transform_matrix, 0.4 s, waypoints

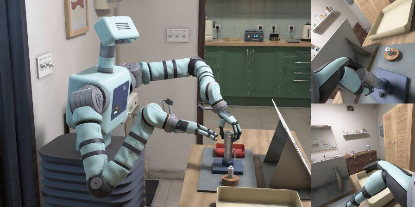R 490 -206 236, 57 62 -54, 78 -61 13, 81, tips 13 -10 103, 18 89 104, 3 90 105. L 545 53 144, 0 1 -100, -93 36 1, 38, tips 12 -13 105, 18 -64 105, 3 -64 105. Camera 726 -1706 729, -26 93 -24, 96 26 -1
right matrix: 0.242 0.783 0.573 0.490 0.496 -0.608 0.620 -0.206 0.834 0.134 -0.536 0.236; gripper: 0.081; thumb: 0.013 -0.010 0.103; index: 0.018 0.089 0.104; middle: 0.003 0.090 0.105
left matrix: -0.363 -0.932 -0.001 0.545 -0.932 0.363 0.013 0.053 -0.012 0.005 -1.000 0.144; gripper: 0.038; thumb: 0.012 -0.013 0.105; index: 0.018 -0.064 0.105; middle: 0.003 -0.064 0.105

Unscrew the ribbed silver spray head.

right matrix: 0.242 0.782 0.574 0.490 0.497 -0.608 0.619 -0.206 0.833 0.135 -0.536 0.236
left matrix: -0.903 -0.429 0.001 0.545 -0.429 0.903 0.004 0.054 -0.003 0.003 -1.000 0.144; thumb: 0.013 -0.014 0.105; middle: 0.004 -0.065 0.105
